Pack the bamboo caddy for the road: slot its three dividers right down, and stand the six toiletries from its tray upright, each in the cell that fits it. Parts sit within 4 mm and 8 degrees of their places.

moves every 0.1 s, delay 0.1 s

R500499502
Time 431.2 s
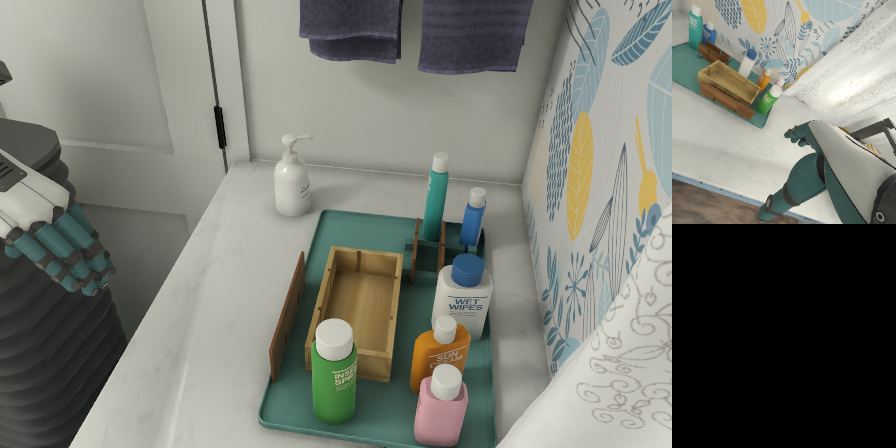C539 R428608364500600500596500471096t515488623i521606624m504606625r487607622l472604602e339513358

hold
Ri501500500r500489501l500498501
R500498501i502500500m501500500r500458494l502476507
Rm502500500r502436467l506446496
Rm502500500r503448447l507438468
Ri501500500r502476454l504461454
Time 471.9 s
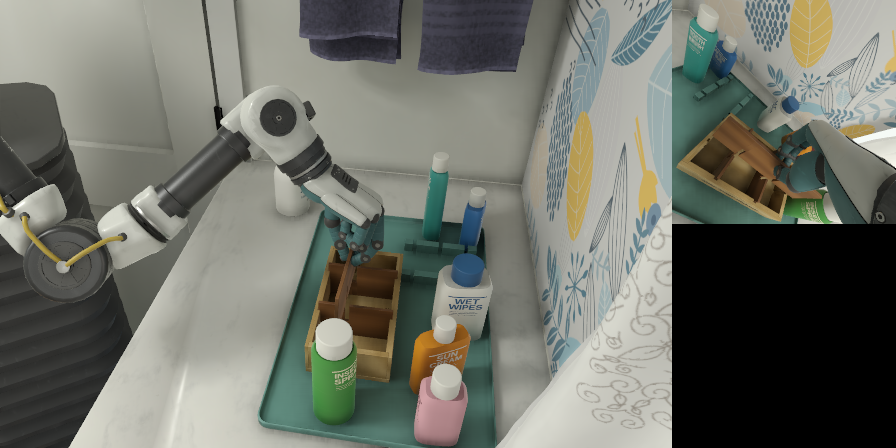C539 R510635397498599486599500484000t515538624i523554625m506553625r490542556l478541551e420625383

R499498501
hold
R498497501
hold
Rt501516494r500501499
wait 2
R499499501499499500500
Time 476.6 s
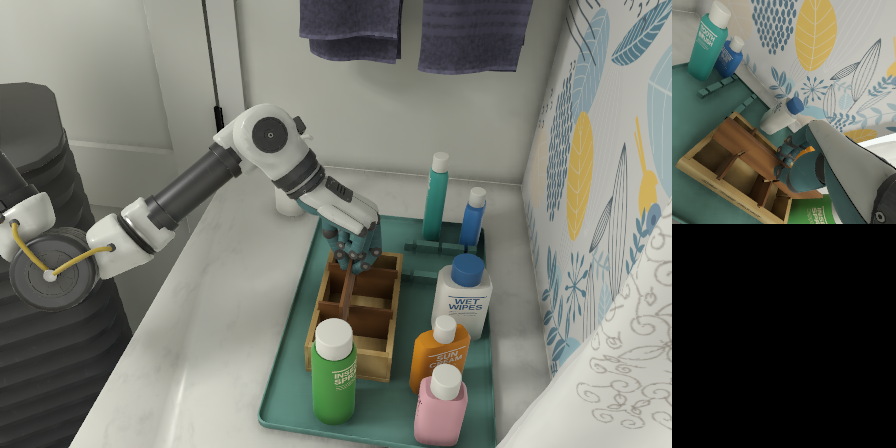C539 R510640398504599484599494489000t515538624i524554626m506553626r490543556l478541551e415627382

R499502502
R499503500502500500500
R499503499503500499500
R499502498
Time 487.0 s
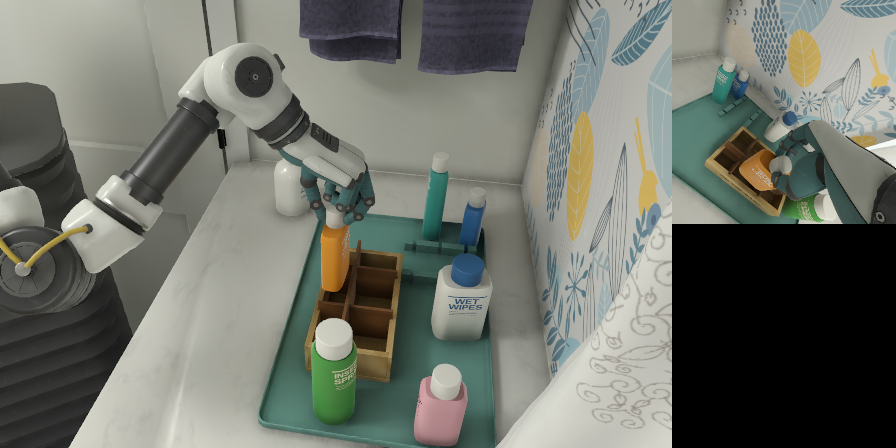C539 R504620402500600499600500496020t515529624i524563625m506564625r490543556l478542551e421613366

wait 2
R500497501500499500500
R500497501500497500500
R500497501500496500500
R500498500500496500500
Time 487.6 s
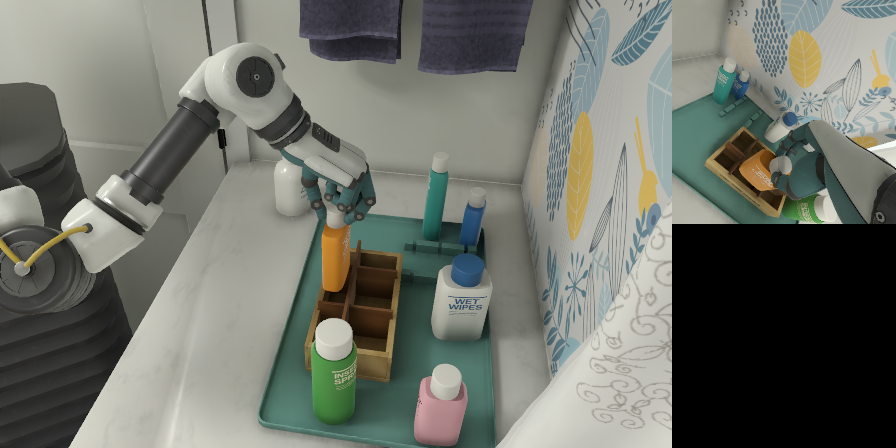C539 R504620401500600499600500498020t515529624i524563625m506564625r490543556l478542551e421612364

R500499501
R500501501
R499506502
R499511501
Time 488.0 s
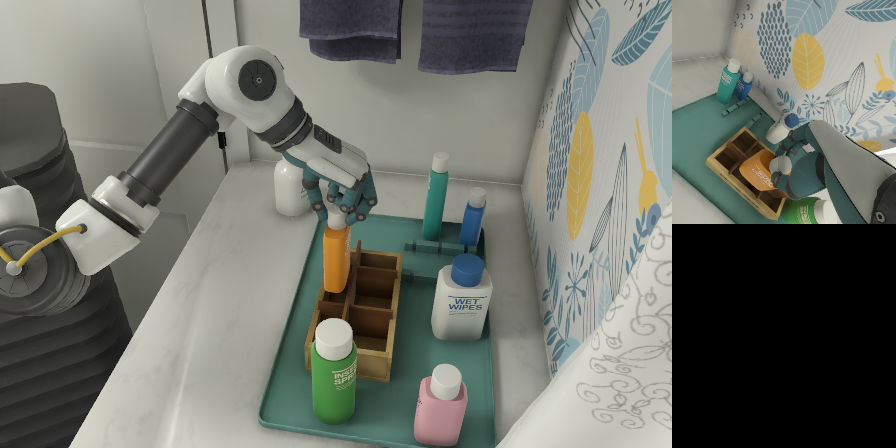C539 R505621401500600499600500501020t515529624i524563625m506564625r490543556l478542551e420612364

R500515501
R501516501
R500518501
R499520501
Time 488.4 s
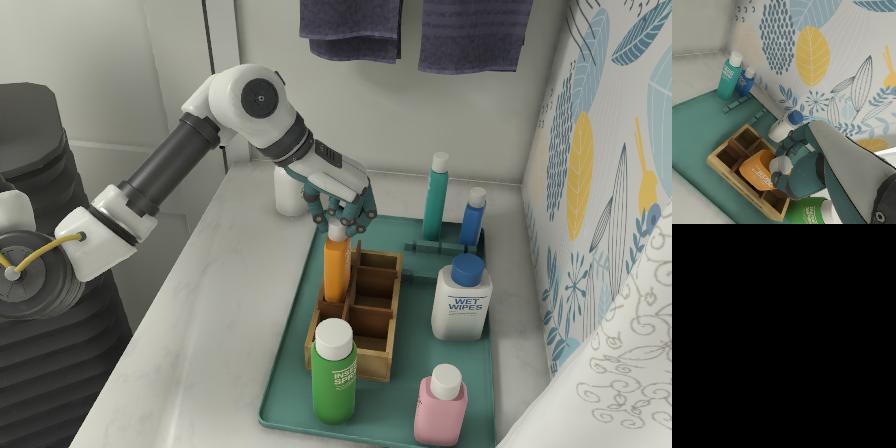C539 R505627401500600500600500501020t515529624i524563625m506564625r490543556l478542551e417615365

R498523501
R499522502
R499517502
R499511501
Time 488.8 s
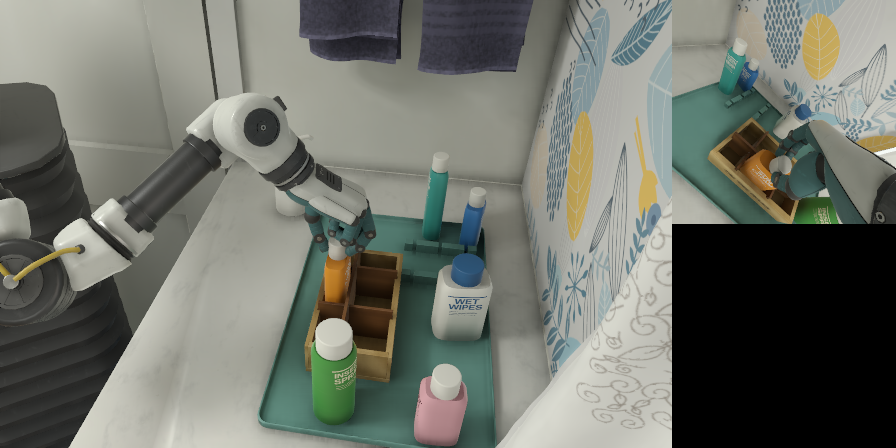C539 R505637401500600500600500501020t515529625i524563625m506564625r490543556l478542551e414619367

R499506501
R499504501
hold
hold
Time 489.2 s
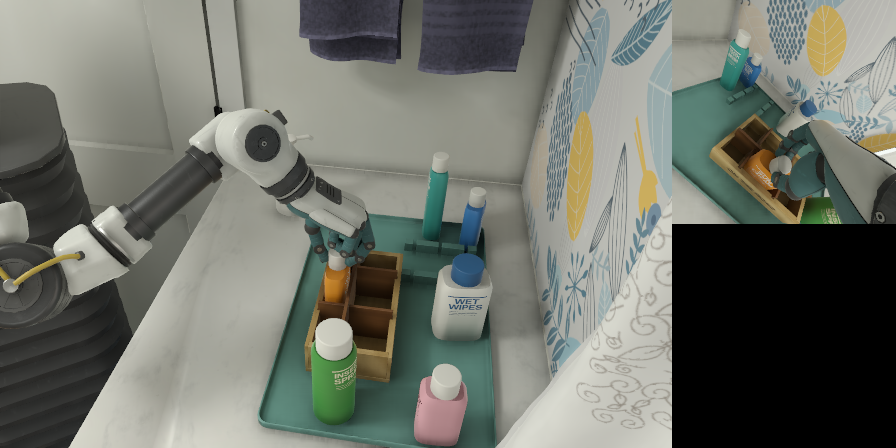C539 R505640401500600500600500501020t515529624i524563625m506564625r490543556l478542551e413621367

hold
Rt500505499i500498500m500496499
Rt500501500i500499500m500499500
Rt500498500i500502500m500502500
Rt500496500i500504500m500504500
Rt500490500i500512500m500511500r500499502l500499501
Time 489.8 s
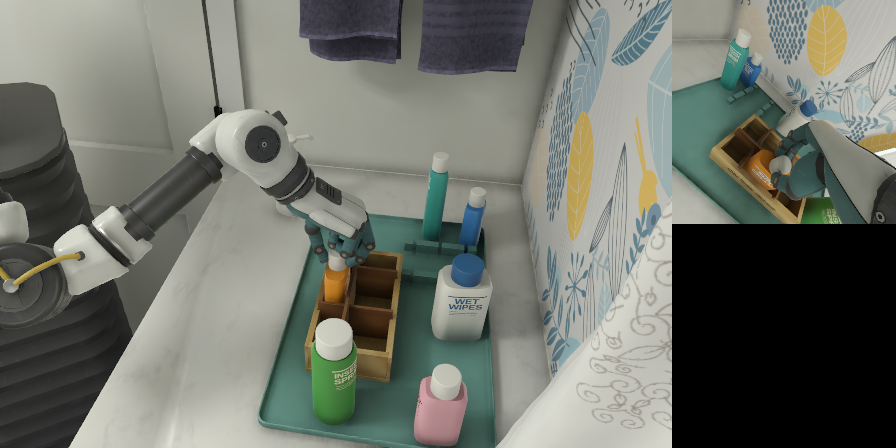C539 R505640401500600499600500501023t515527625i524564625m506565626r490543556l478542551e413620367

R499498501t500489499i500513500m500512499r500500504l501498505
Rt500493500i500508500m500508500r500499504l500499503
Rr500497504l501498506
Rr500498504
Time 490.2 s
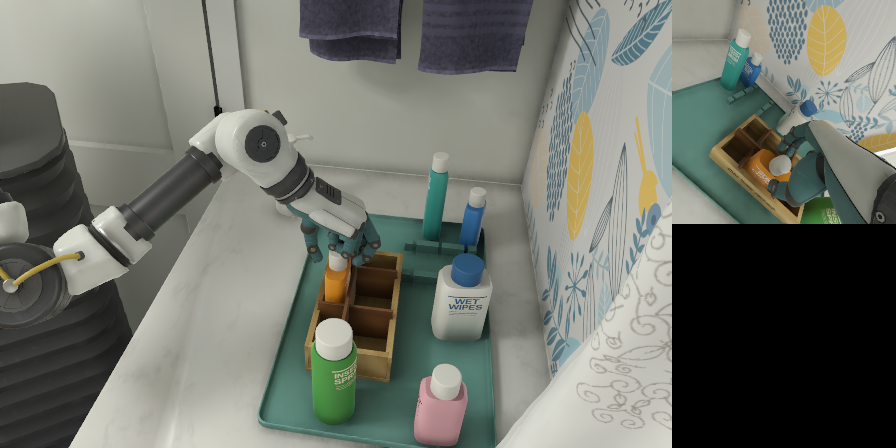C539 R505640401500600499600500501045t515517624i524576625m506577625r490542560l478540554e413620367

Rr500499504
Rr500500504l500500502
R499498501r500500502
R499495501r500500502
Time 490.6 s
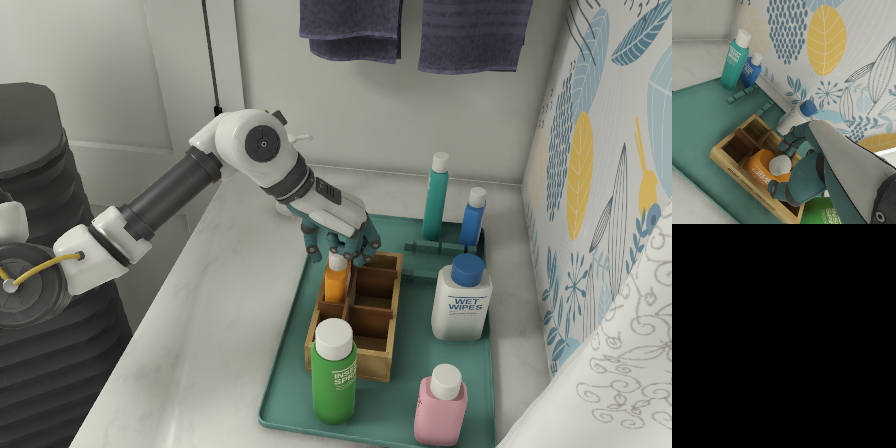C539 R505640401500600499600500501044t515517625i524576625m506577626r490540565l478539559e413620367

R499490501
R502484497500501500500
R507478489500504500500
R515479477500508500500
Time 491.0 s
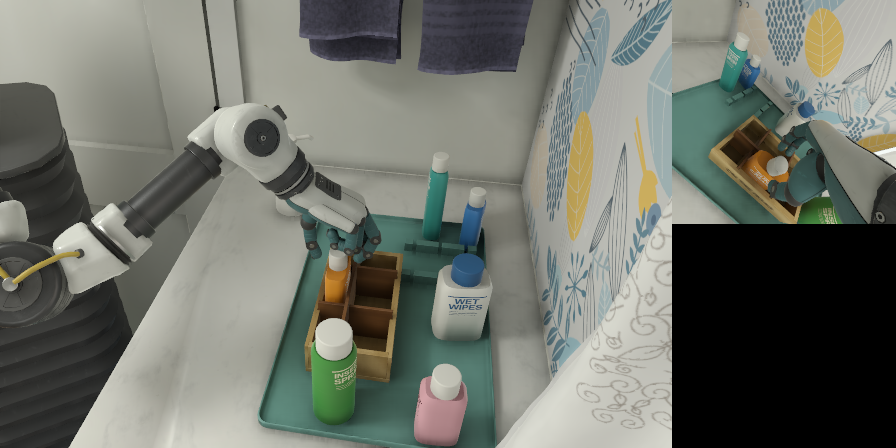C539 R505636401500600499600500500044t515517625i524576625m506577626r490540566l478539559e415617365

R523486464500512500500
R527494456500514501500
R530497452500516500500
R530499452500516500500
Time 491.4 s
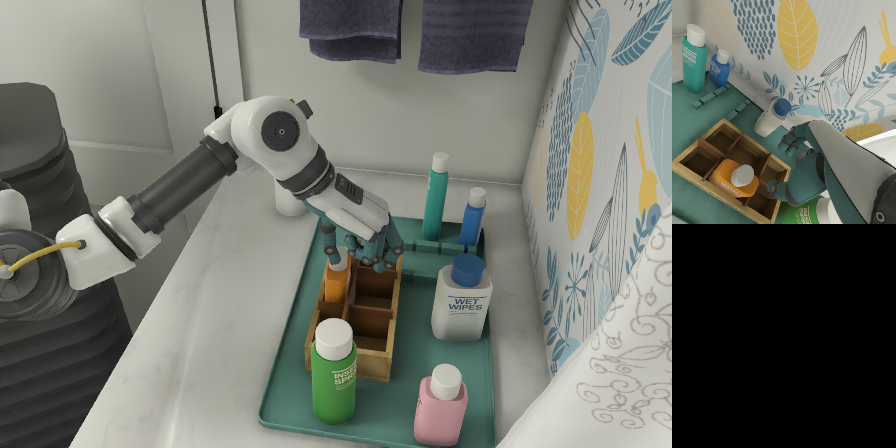C539 R514632386499600500599501484044t515517625i524576625m506577626r490540566l478539559e420610362

R530500452499516499500
R529501453499516499500
R529502452499516499500
R528503456499515500500
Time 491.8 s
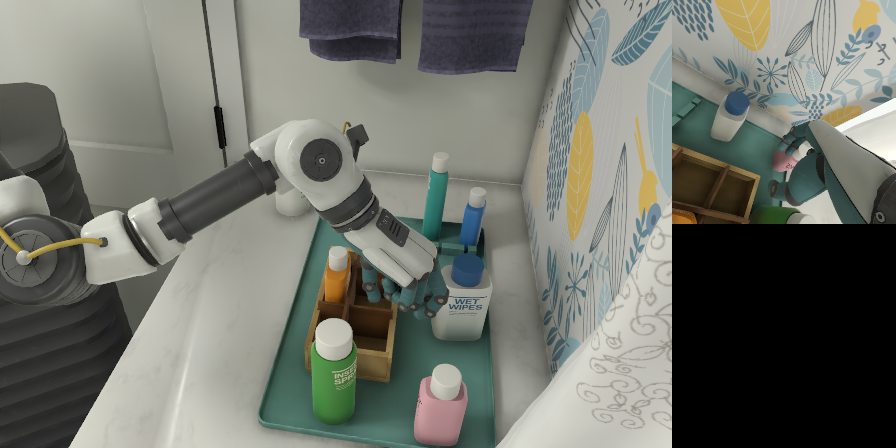C539 R526632367499600500593501463044t515517625i524576625m506577626r490540566l478539559e428607367

R525504460499514500500
R518506471499510500500
R511506482499506499500
R505504492499503499500
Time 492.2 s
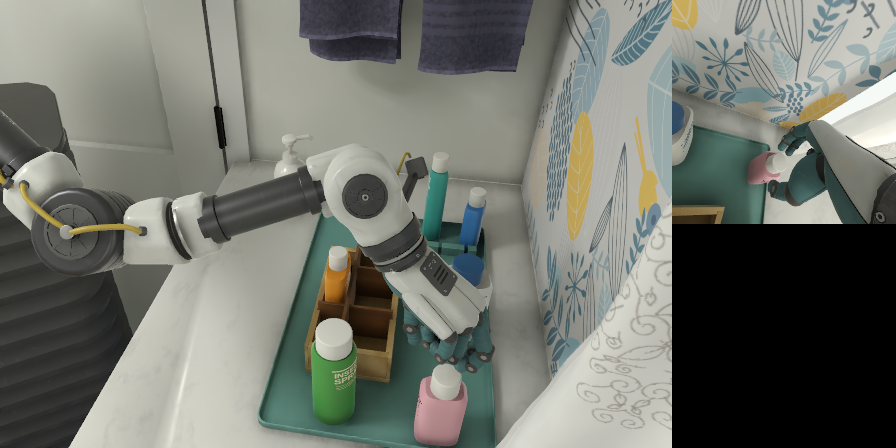C539 R536635353499600500586501449044t515517625i524576625m506577626r490540566l478539559e436603375

R500501497
hold
hold
hold
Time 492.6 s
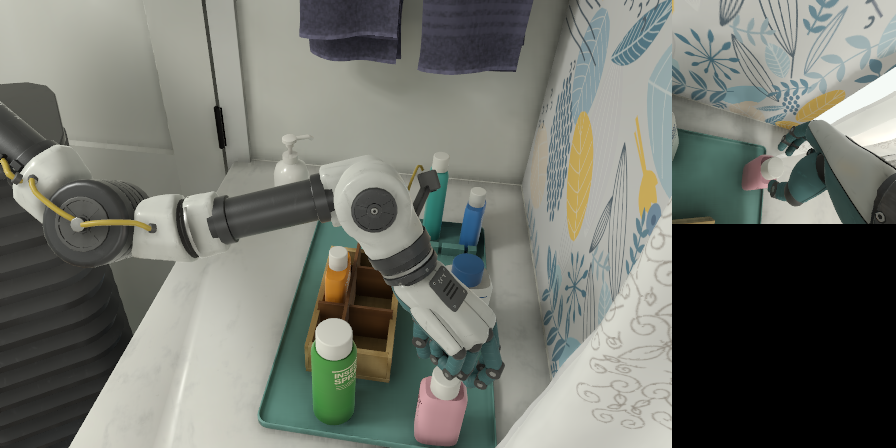C539 R537636351500600500585500447044t515517625i524576625m506577626r490540566l478539559e437603376

R499498501
hold
hold
hold
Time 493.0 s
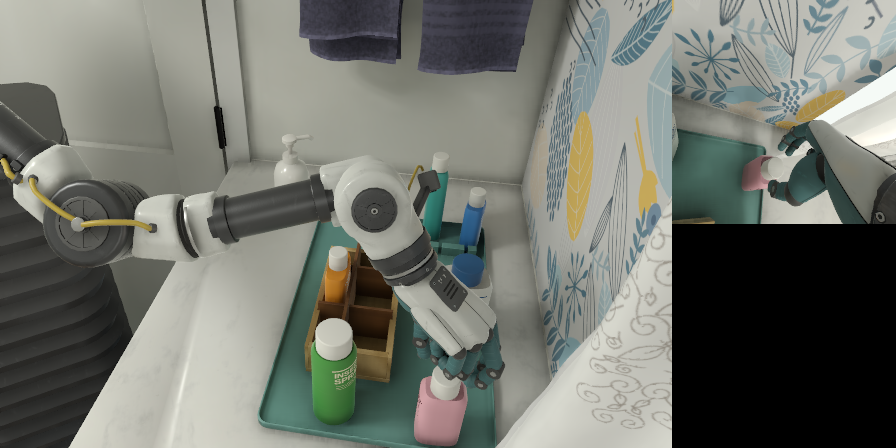C539 R537636351500600500585500447044t515517625i524576625m506577626r490540566l478539559e437603376

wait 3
R497498501
hold
hold
R498497500
hold
R498499500t500506500i500495500m500494500
R498506500
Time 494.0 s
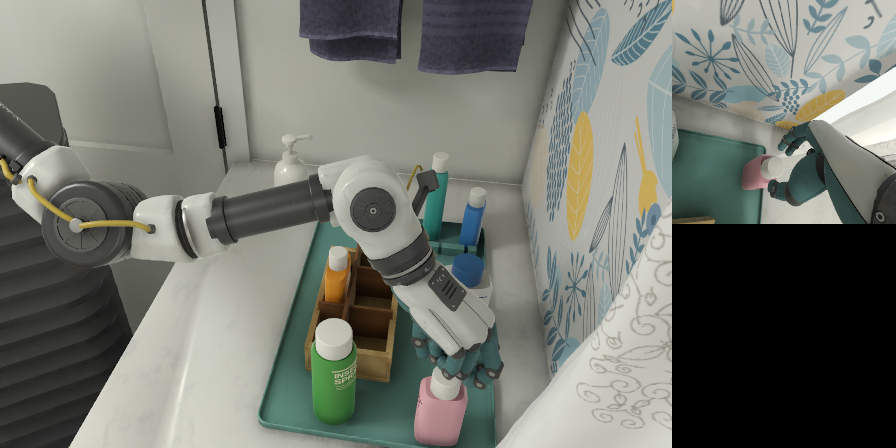C539 R536636351499600500585500447044t515517625i524576625m506576626r490540566l478539559e437603375

R498513500501501499500i500495500m500494499
R498517501t500505499i500495500m500494499
R499515501t500505500i500495500m500495500
R498509501i500495500m500501500
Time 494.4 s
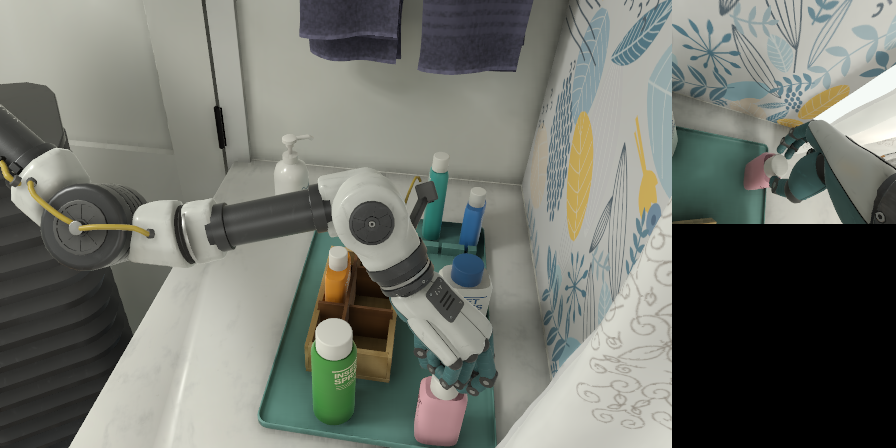C539 R536641351500600501584500446030t515524624i524569625m506569625r490540566l478539559e436605376

Rt500500499i499500500m501500500
Rt500504499i499499500m500497499r500500499l501500500
Rt501508498i499496499m500494498r500500497l501500497
Rt501508499i500496499m500495499
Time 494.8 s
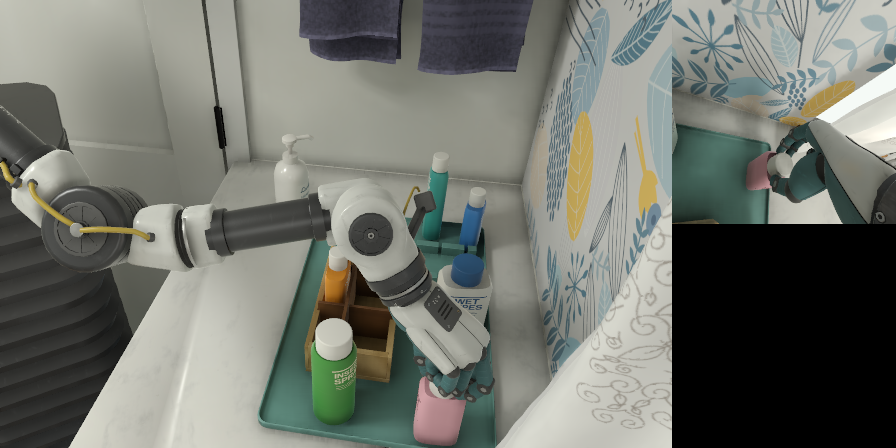C539 R536643351500600501584500446029t515524624i523568626m506568625r490540566l479539559e435605376

Ri500496499m500495499r500500497
Rt501508498i500496499r500500497l501501498
Rl501501498
Rr500500497l501501498
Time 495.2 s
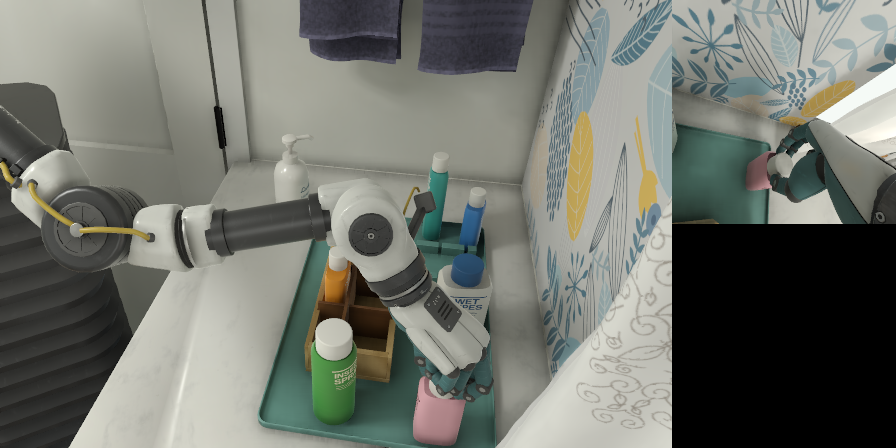C539 R536643351500600500584500446028t515525624i524568625m506568625r490540562l479539556e435605376

R499494501t500509498i499496499r500500497l500500498
R499487501l500500498
R498474503m500495498r500501497l500500498
R497459506l500501498
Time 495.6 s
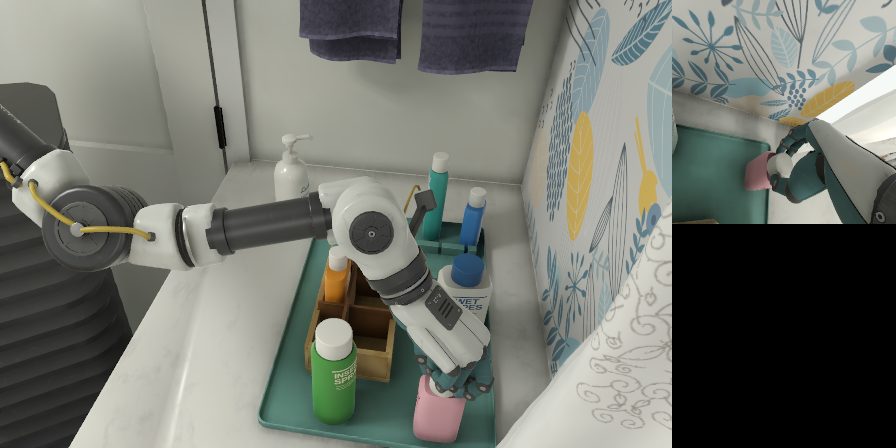C539 R537641351500600501584500446028t515525624i524568625m506568625r490540559l479540553e436605376

R494452517t501510498i500495499
R490454533m500494498r500501499
R486467548500501501500t501511498l500501499
R485482557500502501500i499495499r500501499
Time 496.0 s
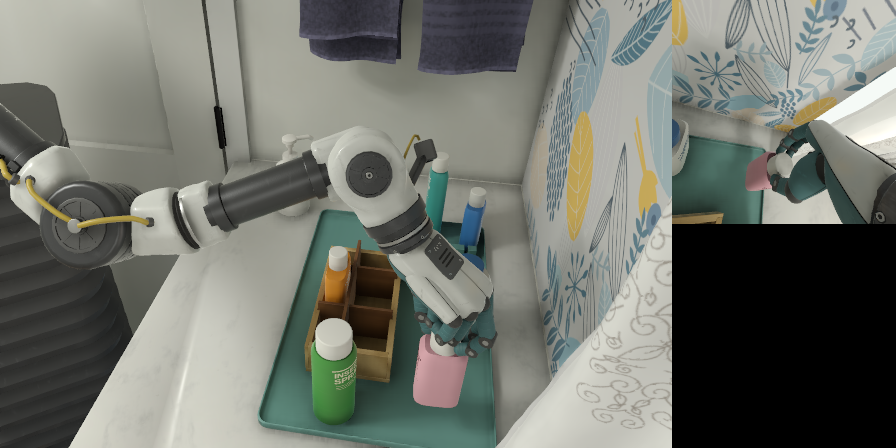C539 R534625359501600500584500446027t515525624i524567625m507567625r490541557l478541551e437604376

R485492562m499494498r499501499
R484497563500502500500
R484497562
R484497562
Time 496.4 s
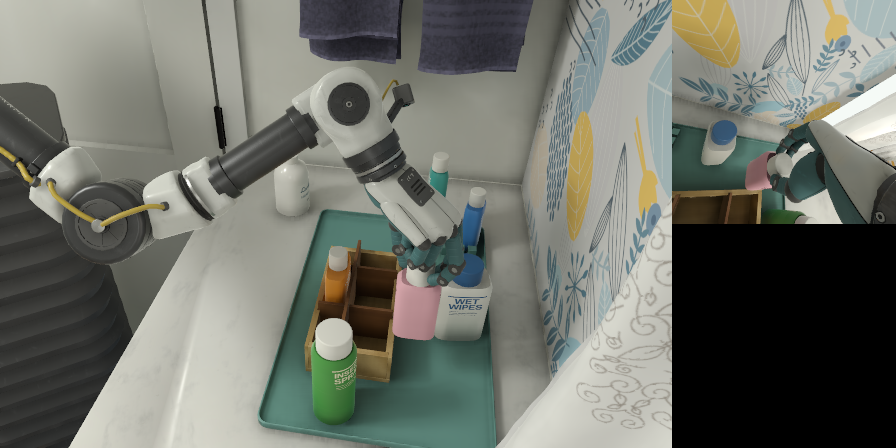C539 R529622382500600500583500444027t515525624i524567625m506567625r490542556l478542551e437612390

R484496561500501500500
R484497560500502501500
R486497553
R489497542
